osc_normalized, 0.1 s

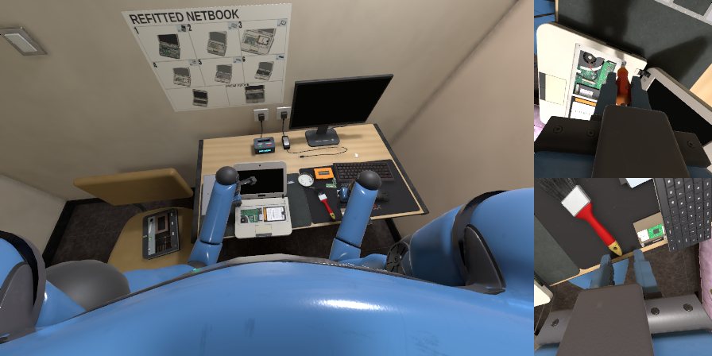R 361 -368 855, 0 0 -100, -18 -98 -1, 30. L 416 104 856, 0 0 -100, 98 18 0, 20. Base. Head -5 60. Camera 95 -6 1614, 50 -4 -87, -8 -100 0

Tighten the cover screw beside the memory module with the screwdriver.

[0.000, 0.000, 0.000, 0.000, 0.000, 0.000, 0.36, 0.000, 0.000, 0.000, 0.002, 0.006, -0.331, 1.00, 0.000, 0.000, 0.000, 0.000, 0.000]
